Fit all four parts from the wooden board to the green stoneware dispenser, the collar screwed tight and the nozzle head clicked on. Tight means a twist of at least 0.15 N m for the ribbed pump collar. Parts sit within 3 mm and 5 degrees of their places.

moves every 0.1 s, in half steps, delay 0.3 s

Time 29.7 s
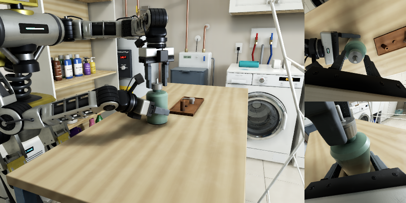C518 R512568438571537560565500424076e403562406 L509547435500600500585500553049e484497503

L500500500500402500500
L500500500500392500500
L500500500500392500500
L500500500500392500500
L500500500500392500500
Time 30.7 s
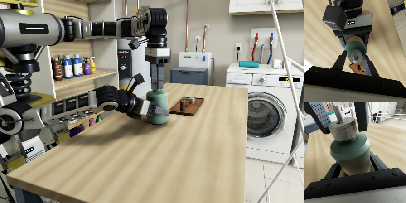C518 R512568438571537560565500424076e403562406 L509546435500600500457500590048e484498502

L500502500500392500500
L500500500500390500500
L500500500500390500500
L500500500500392500500
L500500500500392500500
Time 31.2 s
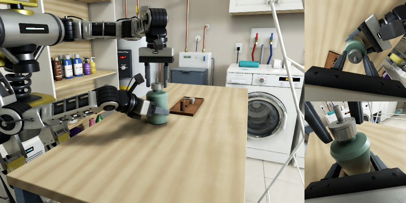C518 R512568438571537560565500424076e403562406 L509546435500600500400500509048e484498502

L500500500500392500500
L500500500500392500500
L500500500500392500500
L500500500500392500500
L500500500500392500500
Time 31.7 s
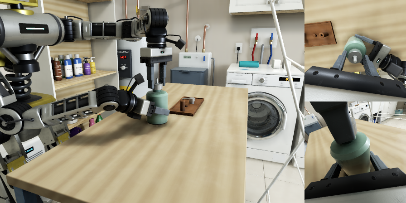C518 R512568438571537560565500424076e403562406 L509546435499600500441500419048e484499502

L500500500502392501500
L500500500502392501500
L500500500500392500500
L500500500500392500500
L500502500500392500500
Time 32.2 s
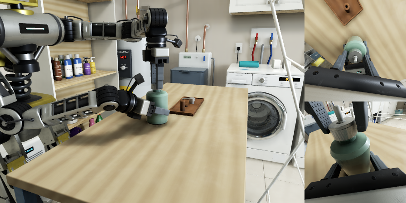C518 R512568438571537560565500424076e403562406 L509546435500600500539500408048e484500502

L500502500502392501500
L502500501502416501500
L501500498500460500500
L500500500
hold
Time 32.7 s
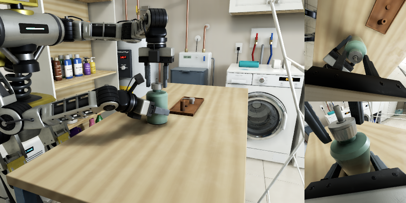C518 R512568438571537560565500424076e403562406 L509546435500600500599500485048e484501502

L500500500500500500460
L500500500500500500460
L500500500500500500460
L500500500500500500490
L500500500500524500490
